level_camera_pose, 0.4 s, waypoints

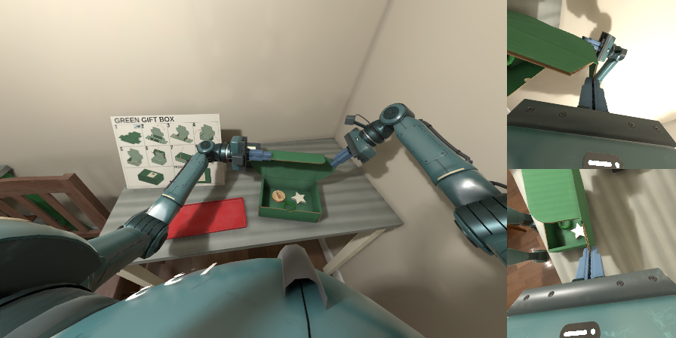R 288 408 439, -51 86 6, 12 0 99, 2. L 49 368 428, 99 -1 -13, 1 -99 17, 2. Base. Head 12 45. Camera 1366, 0 71 71, 100 0 0
R572602360449586506512500599002 L512592357599499487501401517002 B500500500 E500500

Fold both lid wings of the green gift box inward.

R572602360449586505512501599000 L512595357599498488496401485000
